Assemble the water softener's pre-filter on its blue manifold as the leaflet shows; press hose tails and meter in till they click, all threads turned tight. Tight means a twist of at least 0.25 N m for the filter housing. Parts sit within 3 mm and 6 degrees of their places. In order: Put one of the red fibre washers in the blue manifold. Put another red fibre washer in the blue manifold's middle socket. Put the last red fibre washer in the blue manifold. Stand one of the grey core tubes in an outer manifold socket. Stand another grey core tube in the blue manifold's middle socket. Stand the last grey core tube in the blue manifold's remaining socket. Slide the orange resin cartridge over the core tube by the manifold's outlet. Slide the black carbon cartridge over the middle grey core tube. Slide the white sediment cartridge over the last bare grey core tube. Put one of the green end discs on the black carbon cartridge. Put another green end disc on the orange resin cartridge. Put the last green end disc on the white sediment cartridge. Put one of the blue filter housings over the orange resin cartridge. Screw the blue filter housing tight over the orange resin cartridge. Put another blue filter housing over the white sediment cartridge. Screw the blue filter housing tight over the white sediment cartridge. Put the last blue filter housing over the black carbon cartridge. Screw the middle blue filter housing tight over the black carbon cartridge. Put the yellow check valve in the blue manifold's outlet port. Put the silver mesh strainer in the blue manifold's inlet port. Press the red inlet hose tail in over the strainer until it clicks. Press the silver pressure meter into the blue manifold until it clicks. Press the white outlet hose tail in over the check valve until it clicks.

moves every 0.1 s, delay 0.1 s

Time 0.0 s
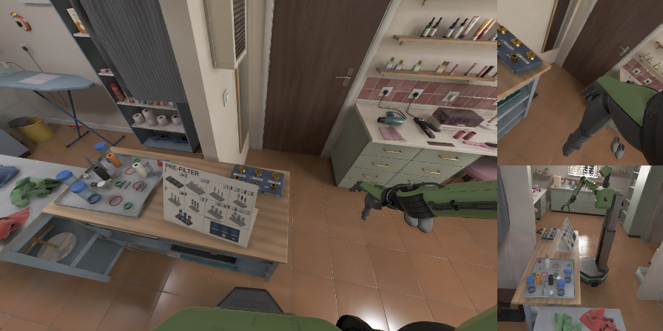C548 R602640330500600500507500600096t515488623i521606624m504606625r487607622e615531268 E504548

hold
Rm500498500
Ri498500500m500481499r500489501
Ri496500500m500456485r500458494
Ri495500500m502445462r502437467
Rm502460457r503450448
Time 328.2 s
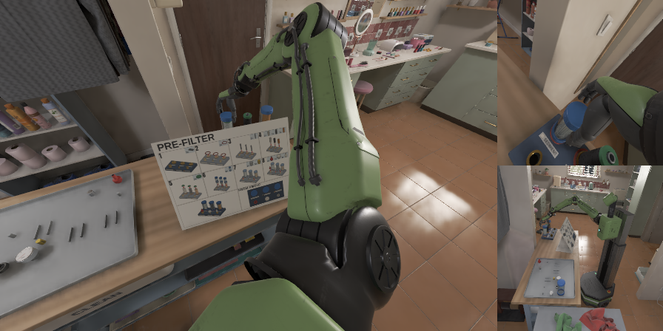C548 R473600416491600497429495570078t514501624i524593625m506593625r490540566e528519346 E451548

R499499499502490494500
R500499499502492495500
R507499496501491497500
R515499495500490499500
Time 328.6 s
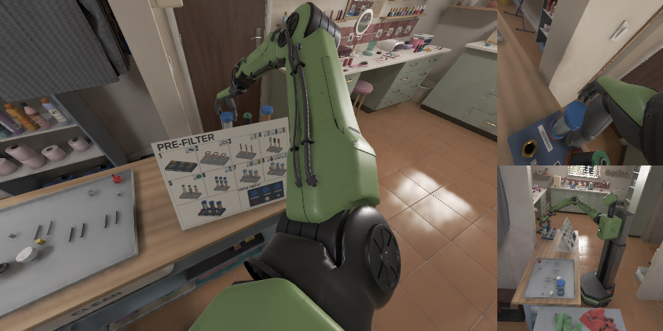C548 R474599416500600500419500559078t514501624i524593625m506593625r490540566e525519346 E451548

R519499503500496500500
R519499511500502500500
R520500511500502500500i499494501
R521500506500499500500i499491502
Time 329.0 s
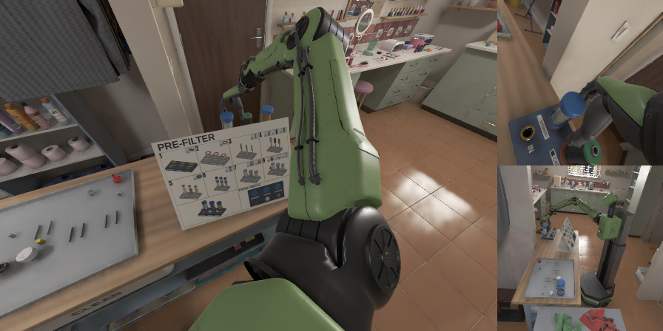C548 R481599418500600500416500555081t514501624i524600624m507594625r490540566e529521346 E451548

R521500501500496500500i499490502
R519500496500493500500i500488502
R516500492500490500500i501489502
R512500489500488500500i502492501
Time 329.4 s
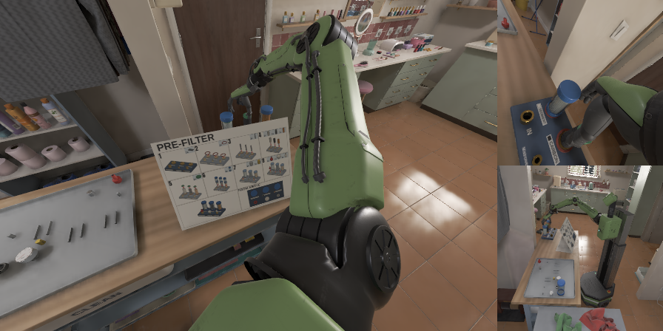C548 R490599418500600500412500547077t514501624i522591626m506594625r490540566e535524346 E451548

R508500487500487500500i502496500
R505500486499487500500i502500500
R501500486499488500500i501503500
R497500486500488500500i500505499
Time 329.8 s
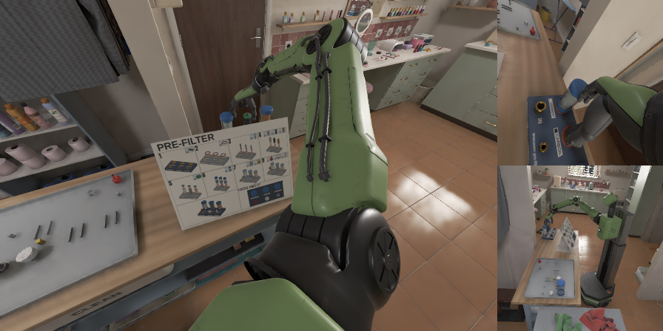C548 R492599414500600500405500532075t514501624i524587626m506593625r490540566e539524346 E451548

R495500484500488500500i500505499
R492501483499489499500m502505500
R488501485499492499500i500502500m502508500
R484502488m502510500
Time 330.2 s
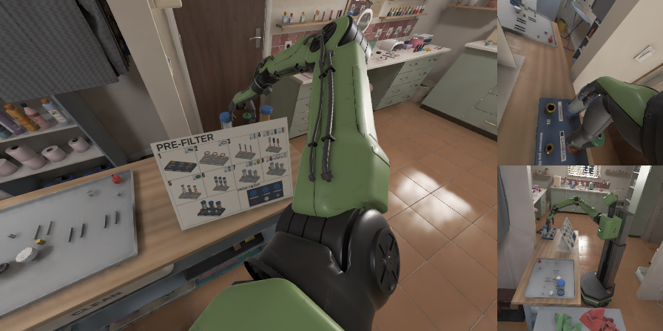C548 R489599408499600500401499516074t514501624i524593625m506586625r490540566e539523346 E451548

R481502492500501499500m501511500
R480502496500505499500m500512500
R480502500500509499500m499512500
R480501503500512500500m498509500
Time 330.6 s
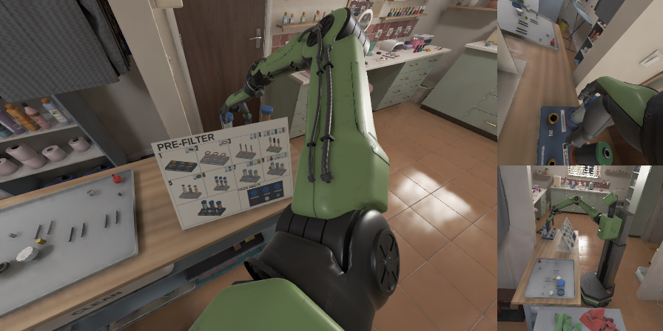C548 R483600405500600500402500519078t514501624i524593625m509594625r490540566e538521346 E451548

R483501507500514500500
R486500510500515500500m497502500
R490500512500514500500m497498500
R494500515500513500500m497496500
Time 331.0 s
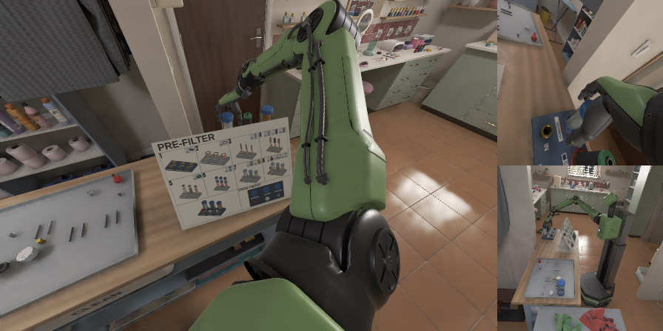C548 R476600408500600499408500540081t514501624i524593625m507601625r490540566e532518345 E451548

R502501520500513500500m497495500
R509501524501513500500m498494501
R515501522501510500500m498492501
R518500517500506500500m499492501
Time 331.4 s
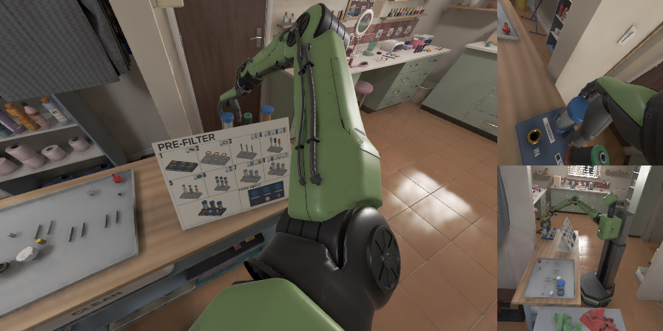C548 R478600415500600500415500553082t514501624i525598625m505597625r490540566e529520346 E451548

R520500510i498492501m501497500
R519501505500499500500i498490501m502500499
R519500500501495500500i499489501
R518500496500492500500i500489502
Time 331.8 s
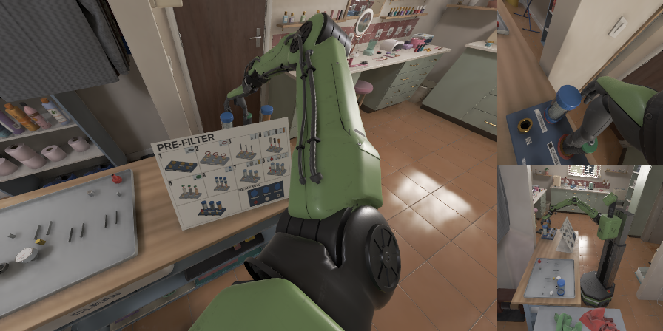C548 R485600419500600500417500555080t514501624i522597624m506593625r490540566e531522347 E451548

R516500491500490500500i501491502
R513500489500488500500
R509500487500487500500i502497500
R505500485500486499500i503499500
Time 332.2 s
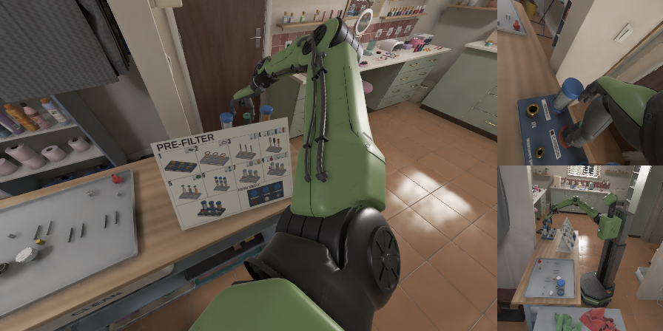C548 R491600416499600500408499540075t514501624i522587626m506593625r490540566e538524346 E451548

R501500485499487499500i502503500
R497500485500488500500i501505499
R495500484500488500500i500505499
R494501483499488500500m502505501
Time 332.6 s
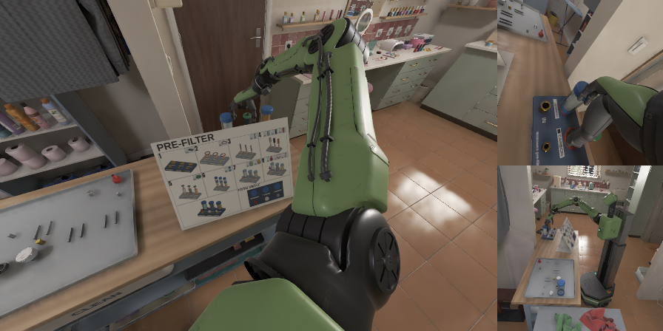C548 R491600410499600501403499523074t515501624i524591625m505587625r490540566e539524346 E451548

R494501488m502508501
R496501495499497499500m502510501
Rm501510500
Rm501511500
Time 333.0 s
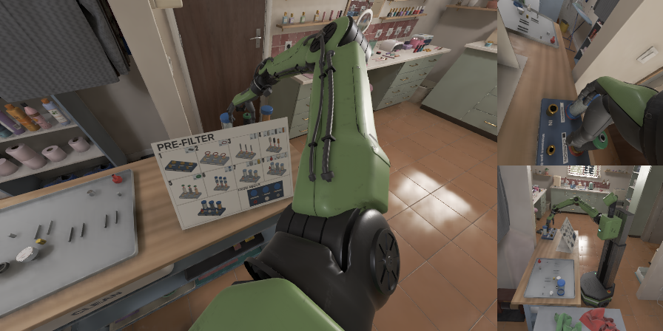C548 R490600408499600500401499517075t515501624i524593625m507588625r490540566e540524346 E451548

R498502500m500512500
R492502497m500512500
R485502493500499499500m499512500
R481502494500502499500m499513499
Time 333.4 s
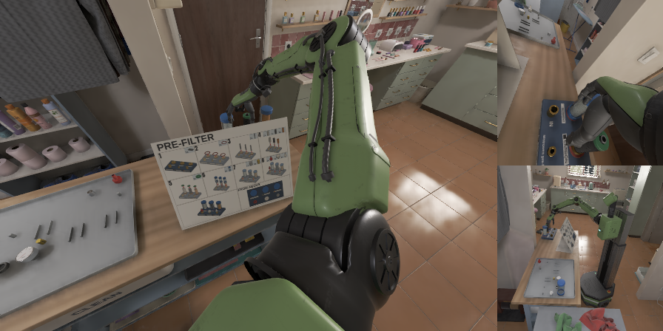C548 R488600406499600500401499516076t515501624i524593625m508590626r490540566e539523346 E451548

R479502497500505499500m498513499
R479501501500509500500m497510499
R481500504500512500500m496506500
R484500507500514500500m496501500
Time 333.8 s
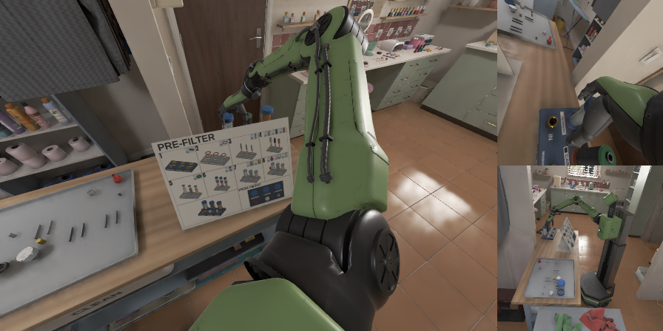C548 R481601404500600500403500524082t515501624i524593625m508601625r490540566e537520345 E451548

R486500509501515500500m497498500
R489501512501514500500m498496500
R494501515500513500500m498495500
R502500520500513500500m498494500
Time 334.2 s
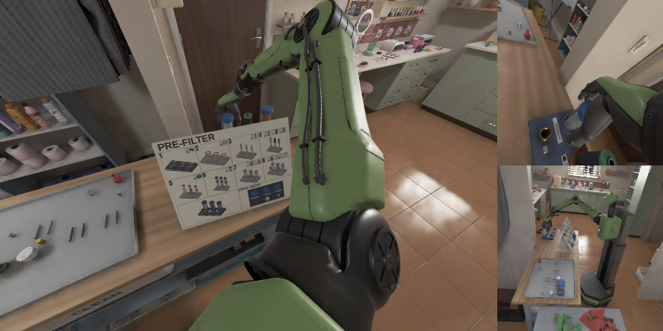C548 R476601408500600500409500542081t514501624i524593625m506601625r490540566e531519345 E451548

R510500524500513500500m499492500
R515501522500510501500i499500500m499491500
R518501516500506501500i498496501m500492500
R519501510i498493502m501497501
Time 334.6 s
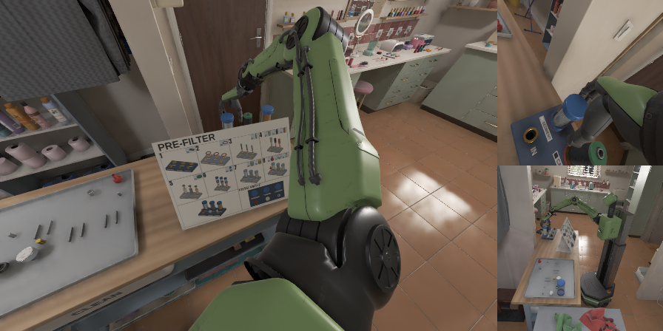C548 R480601417500600500417500556081t514501624i525600624m505593625r490540566e529521346 E451548

R519501505500499500500i498490502m501500501
R519501501500495500500i499489502m501502500
R519501496500492500500i500489501
R517500492500489500500i501491501
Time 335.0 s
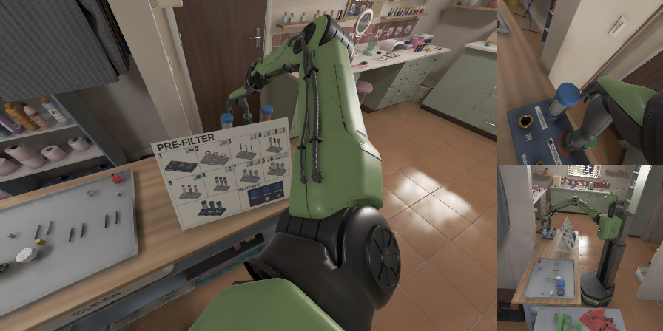C548 R487601419500600500416500554078t514501624i522595625m506593625r490540566e533523347 E451548

R514500490500487500500
R511500488500486499500i502497500
R507500486500486499500i502502500
R501500485500487500500i501505499
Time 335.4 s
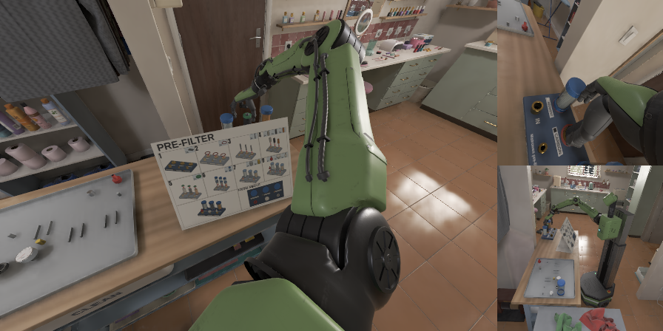C548 R492601415500600500407500538075t514501624i523587626m506593625r490540566e538525347 E451548

R497500485500488500500i500505499
R495501484499488500500
R493501483499488500500i500502500
R488501485499491500500m502506501
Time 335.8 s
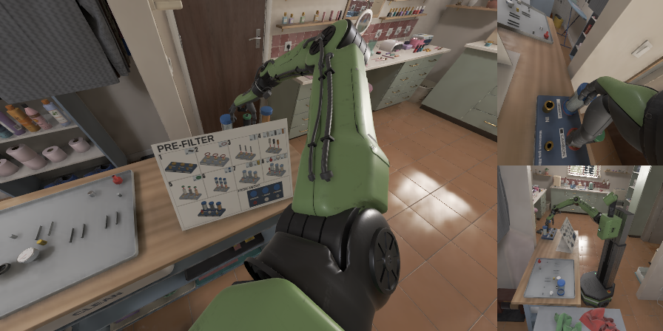C548 R491602408499600501402499519075t515501624i524593625m505588625r490540566e540524346 E451548

R483501488m502507501
R480501491499501499500m502509501
R479501495499505499500m500510500
R479501499500510499500m499510500
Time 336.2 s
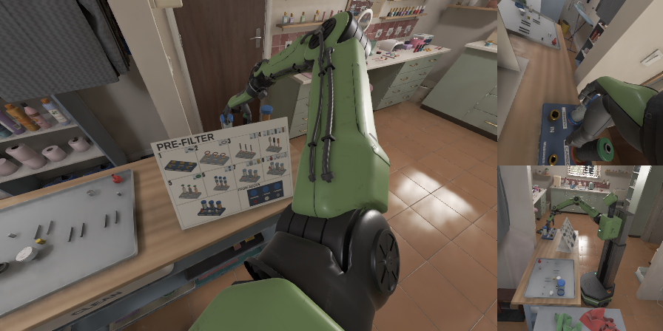C548 R485601405499600500401499517077t515501624i524594625m508591626r490540566e539522346 E451548

R479501502500512500500m499507499
R481500506500514500500m498509500
R484501510500515500500m498504500
R489499513500515500500m498500500
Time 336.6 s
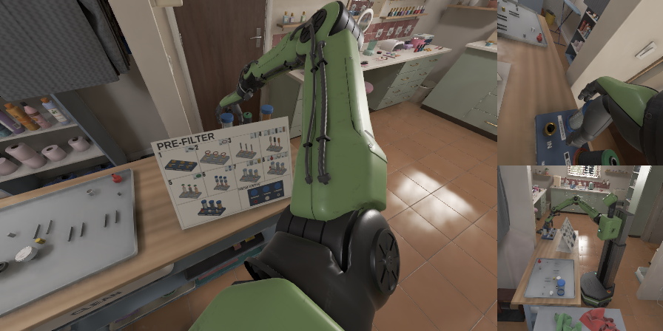C548 R477601406500600500406500534081t515501624i524594625m507599625r490540566e534519345 E451548

R494500514500514500500m498498500
R502500520501514500500m499496500
R509500524501513500500m499495500
R515500523500510500500m500493500
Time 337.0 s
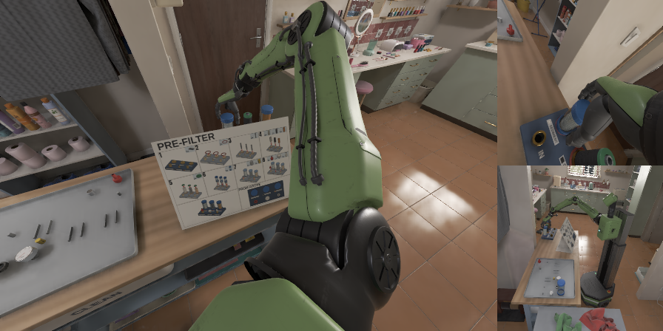C548 R476601413499600500415500552081t514501624i524594625m506599625r490540566e529519346 E451548

R518500518500506500500m500493500
R520501511i498495501m500498500
R519501506500499499500i498493501
R513500505500500499500m500501500
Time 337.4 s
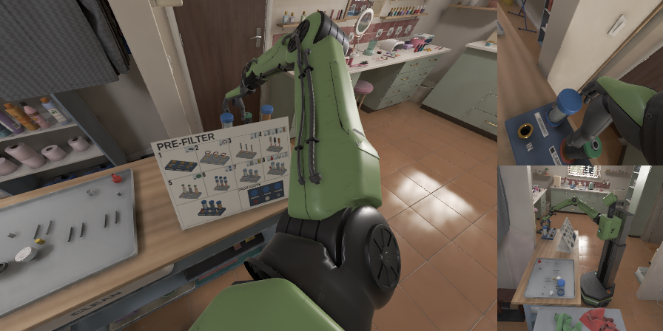C548 R483601419499600500419500558079t514501624i524598625m506592625r490540566e530522347 E451548

R503500504501502499500i499493501
R488500498i500497501
R476501492501501499500i501501500
R471501489501501499500i501503500
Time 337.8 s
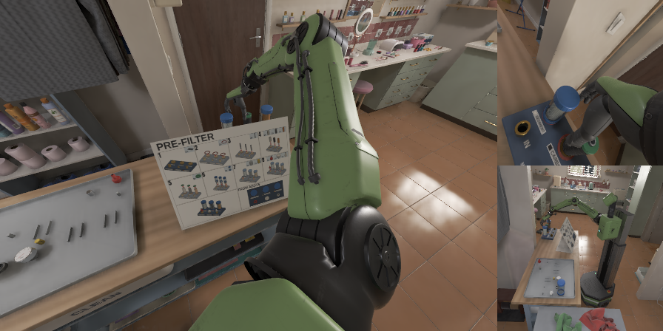C548 R482601420500600500420500559076t514501624i522591626m506593625r490540566e529523347 E451548

R472501487502500499500t501504500m500496500
R483500491505495498500t501509501i500497500m500495500r500500499
R494500495509489496500t501523499i499489500m500489499r500500497
R500501497511486495500t500500499i500499500m501500500r500500501
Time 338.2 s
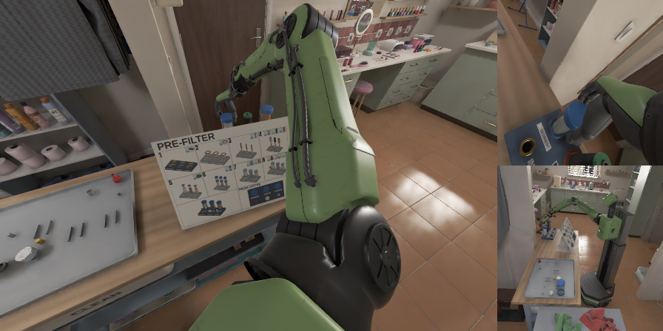C548 R473602417502600505417499556068t515507625i523591626m506589625r490540565e524520346 E451548

R501501497511486495500t500493499i501501499
R499500498509488495500t499490500r500500502
R499501498506490495500t500496500m500501500
R499501499503494496500
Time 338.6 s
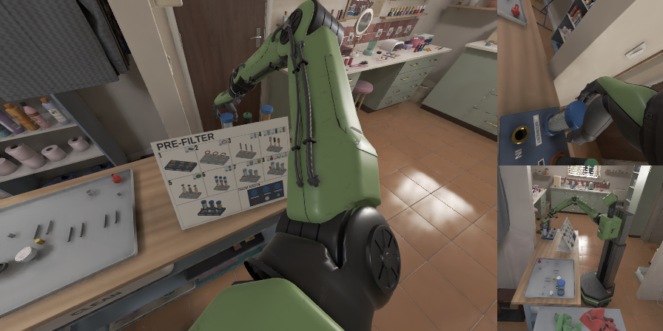C548 R473602416507597521407499537071t515504624i524589625m507589625r490540566e525518346 E451548

hold
hold
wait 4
Rt500510500i500490500m500492500
Rt500513500i500487500m500488500
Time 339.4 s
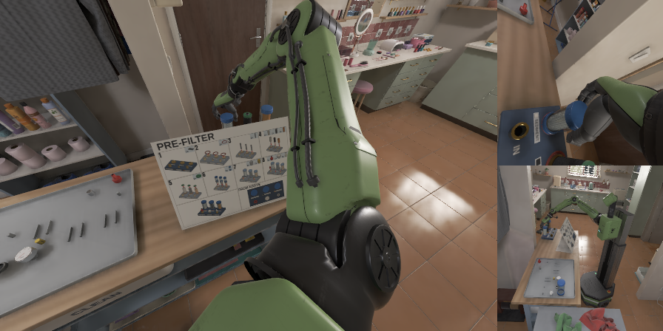C548 R473602416508597522406500535070t515504624i524589625m507589625r490540566e524518346 E451548

Rt500503500i500498500m500499500
Rt500507499i499497500m500497499r500500498
Rt501515499i499493500m500494499r500500497
Rt501521497i499489499m499490498r500500497
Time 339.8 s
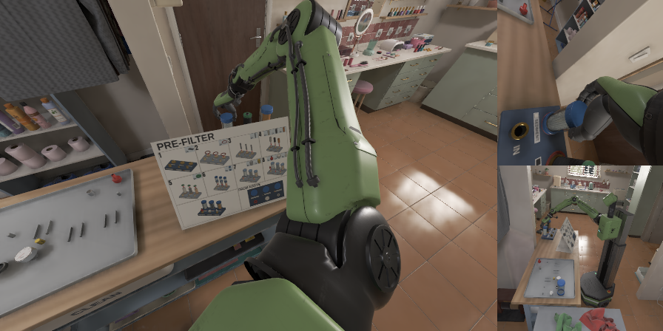C548 R473602416508597522406500535053t515514624i524581625m507582625r490540565e524518346 E451548

Rr500500497
Rt501521496i499488498m500489498r500500497
Ri499488499r500500497
Rr500500497
Rr500501497
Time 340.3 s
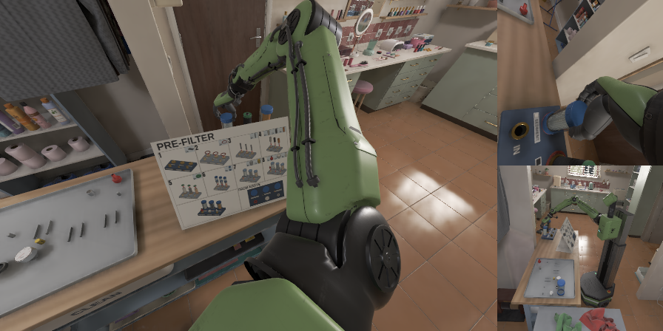C548 R473602416508597522406500535051t515514624i524580625m507581625r490541560e524518346 E451548

hold
hold
R501499500497504501500t501522496r500501498
R501499501494508503500
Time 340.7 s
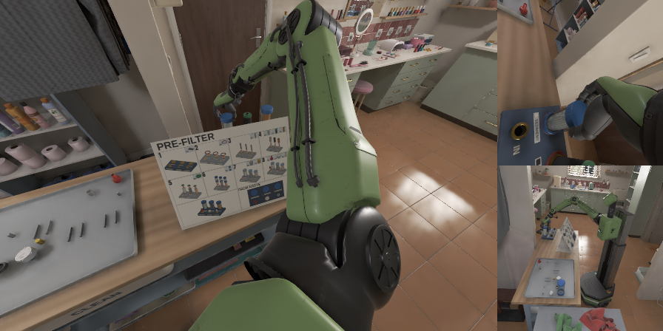C548 R473602416508597522407500536051t515514624i524580625m507581625r490542558e524518346 E451548

R500499502492511504500
R501499502492513504500
R502499503491514505500t505521496r500501499
R502499503491515505500
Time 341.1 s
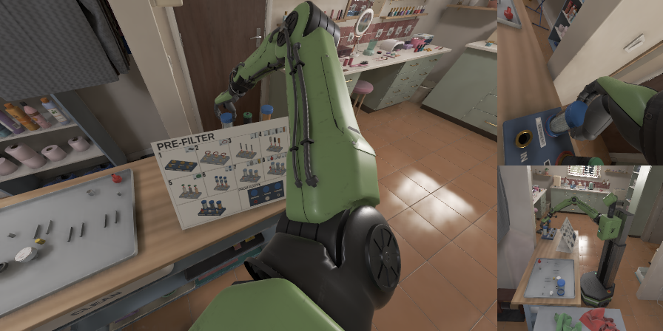C548 R473602416504599509413499550051t511515624i525580626m507581625r490542556e524519346 E451548

R502500503492515505500t508521497
R502499503492516506500
R502499503492516506500t511519497
R503500504493516507500
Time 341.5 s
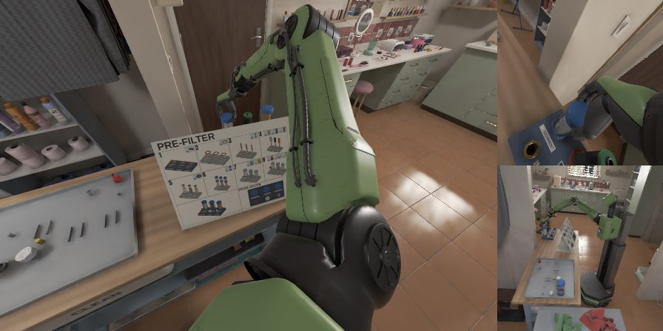C548 R473602416498600498423500564050t509516624i526580626m507582625r490543555e525520346 E451548

R503500504494516507500t514517498i496489498m498489498
R502500502494515507500t515517498
R501500501495513506500t516516498i496488498
R501500501496511505500
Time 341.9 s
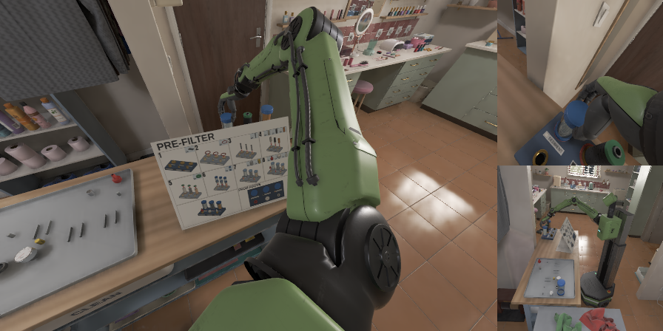C548 R474602416486599490437500578050t509516624i526580626m507582625r490543555e527521346 E451548

R500500500497509504500t516517497i496487498
R500500500497509504500
hold
R500500501t513519497i495485498m499489498
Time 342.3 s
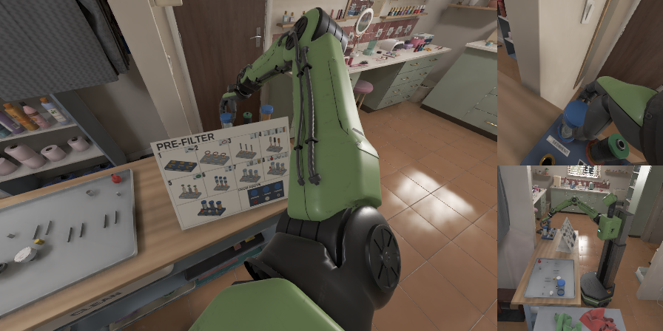C548 R474602416478597486447500585050t513516624i526581626m506581625r490543555e529521346 E451548

hold
Rt512520496m500488498
Rt509515498i497489499m500491499
Rt503505500i499496500m500497500
Rt500499500i500501500m500501500
R501501502t500498500i500502500m500502500
Rt500497500i500503500m500503500
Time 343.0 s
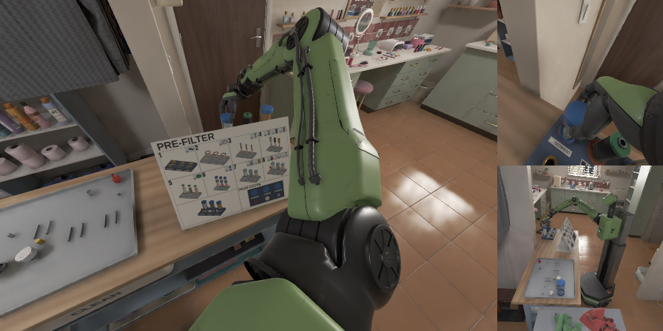C548 R474602416477596486448500586054t514514624i525583626m505583625r490543555e529521347 E451548

R499501501t500496500i500504500m500504500
Rt500491500i499507500m500506500r500498504
R499500499i499504500m501503500r500497506
Rt501495500r500497507
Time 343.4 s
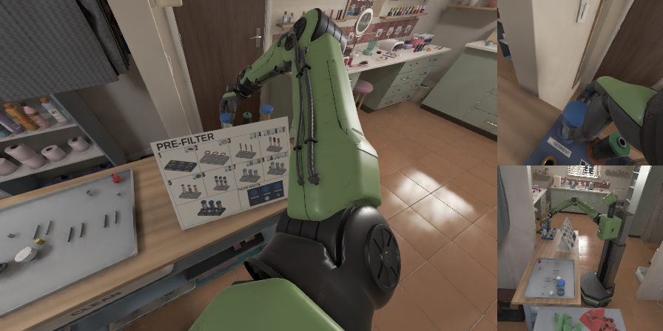C548 R473602417477596487449500586063t514510624i525587626m505587625r490543556e528521347 E451548

Rr500499506
Rr500500505
hold
hold
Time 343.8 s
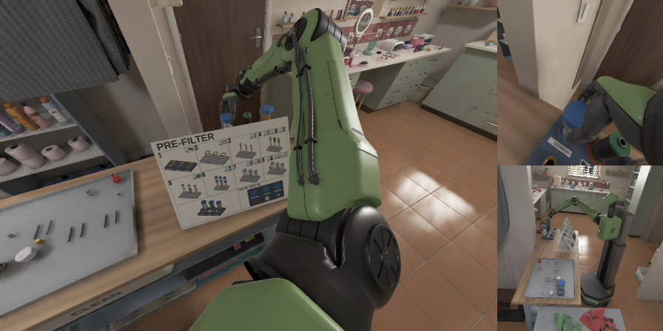C548 R473602417477596487449500586069t515505624i524589626m506589625r490540565e528521347 E451548

R500488500500497500500
R499477500501493500500t500499500i500501499m500501500
R495477497502491499500
R490486492504490497500
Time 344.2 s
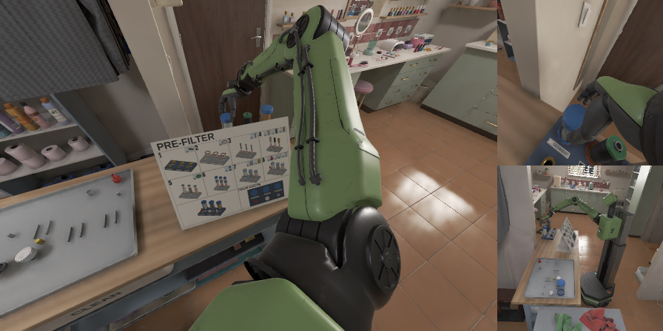C548 R473596417478597486444499583070t515504624i524589625m506589625r490540566e529519346 E451548

R482495486505489496500
R476502479506488495500
R473508471507487494500
R473510467507486494500
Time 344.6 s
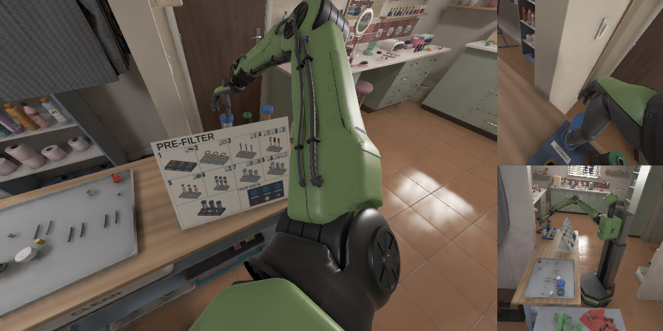C548 R467595411485598490432497574071t515504624i524590625m506589625r490540566e526516344 E451548

R477509469506488495500
R484508475504490497500
R492504486502494498500
R498501495
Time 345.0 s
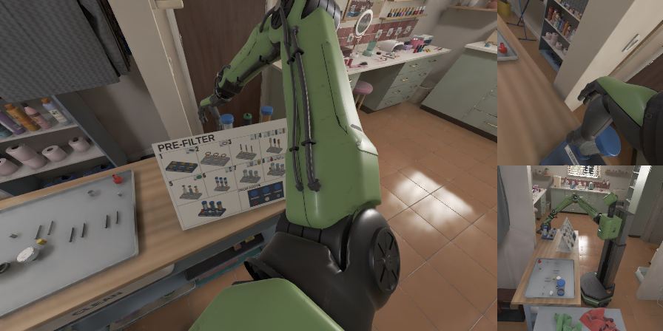C548 R458599400494600497420497560071t515504624i524590625m506589625r490540566e520511343 E451548

hold
hold
hold
R500500499 B500500504
B500500512
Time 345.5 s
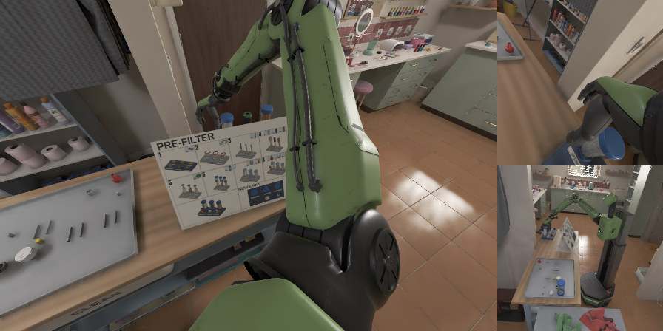C548 R457599398494600497419497559071t515504624i524590625m506589625r490540566e520511342 E451548

B500500522
B500500531
R499499499 B500500539
R499499499 B500500546
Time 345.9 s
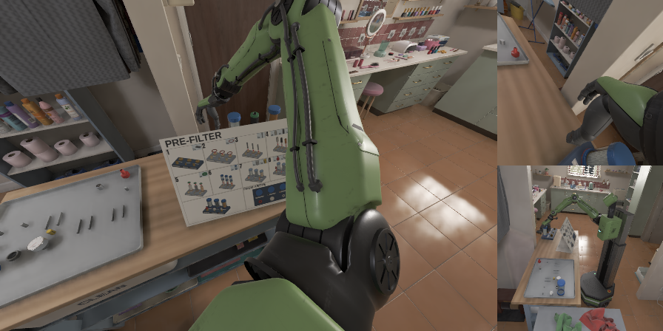C548 R457599398494600497419497559071t515504624i524590625m506589625r490540566e520511342 E451548

B500500554
R499500499 B500500561
R498500499 B500500566
B500500572
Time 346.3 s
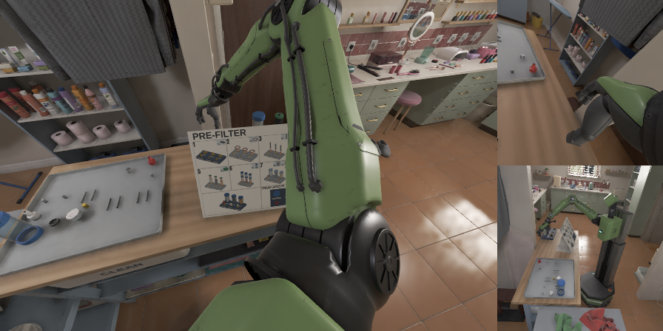C548 R456599398494600497419497559071t515504624i524590625m506589625r490540566e516510342 E451548

B500500576
B500500580
B500500582
B500500584
